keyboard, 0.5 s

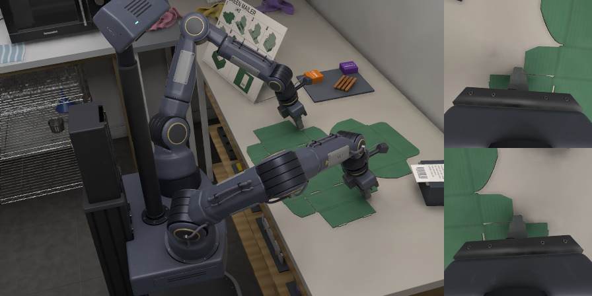R 349 1094 1183, 32 94 14, 39 0 -92, 0. L 197 1094 1550, 32 94 13, 39 0 -92, 0. Base. Camera 1109, -4 60 80, 100 7 0

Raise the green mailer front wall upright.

R> a61 r3 s21 e3 z15 L> a41 r2 s12 e3
